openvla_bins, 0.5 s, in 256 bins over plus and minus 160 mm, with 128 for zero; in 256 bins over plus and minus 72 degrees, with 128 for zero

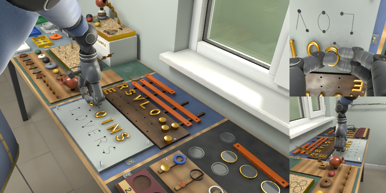R -195 20 1049, -1 84 54, -58 -45 68, 0, tips 0 -12 158, 15 10 160, -15 10 160. Base. Camera 623, 2 -84 -55

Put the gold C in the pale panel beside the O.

126 134 132 128 128 128 0 128 128 128 128 128 128 128 128 128 128 128 128
